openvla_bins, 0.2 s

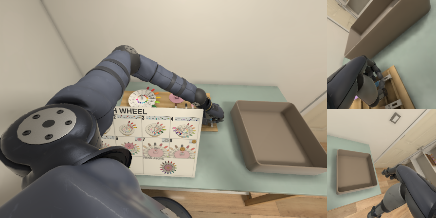R 422 52 247, 0 62 78, 68 -57 46, 96, tips 15 -12 123, 21 106 124, 4 106 125, -13 107 122, -28 104 102. L 249 70 746, 2 56 83, -100 2 2, 0, tips 17 -35 106, 19 -55 108, 6 -44 70, -10 -41 63, -21 -39 57. Base. Head 43 51. Camera 643, 0 -62 -78

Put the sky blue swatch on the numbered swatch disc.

128 128 128 128 128 128 255 128 128 128 128 128 128 128 128 128 128 128 128 128 128 128 127 123 124 128 124 124 0 128 128 128 128 128 128 128 128 128 128 128 128 128 128 128 128 128 128 128 128
